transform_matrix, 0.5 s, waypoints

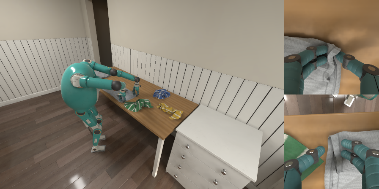R 398 -58 818, -6 10 -99, -53 84 11, 30, tips 0 -21 144, 12 26 147, -12 26 147. L 586 56 817, -5 7 -100, 49 -87 -9, 16, tips 0 17 144, 12 -16 145, -12 -16 145. Base. Camera 314 -1281 1666, 22 82 -52, 97 -23 5
right matrix: -0.848 -0.527 -0.057 0.398 -0.530 0.843 0.097 -0.058 -0.003 0.113 -0.994 0.818; gripper: 0.030; thumb: 0.000 -0.021 0.144; index: 0.012 0.026 0.147; middle: -0.012 0.026 0.147
left matrix: 0.872 0.488 -0.046 0.586 0.490 -0.868 0.074 0.056 -0.004 -0.087 -0.996 0.817; gripper: 0.016; thumb: 0.000 0.017 0.144; index: 0.012 -0.016 0.145; middle: -0.012 -0.016 0.145
base: 0.000 0.000 0.000

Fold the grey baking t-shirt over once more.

right matrix: -0.848 -0.526 -0.058 0.399 -0.530 0.843 0.096 -0.059 -0.001 0.112 -0.994 0.816; gripper: 0.000; thumb: 0.000 -0.006 0.140; index: 0.012 0.010 0.143; middle: -0.012 0.010 0.143
left matrix: 0.871 0.488 -0.050 0.586 0.491 -0.868 0.072 0.055 -0.008 -0.087 -0.996 0.815; gripper: 0.023; thumb: 0.000 0.020 0.146; index: 0.012 -0.020 0.147; middle: -0.012 -0.019 0.147
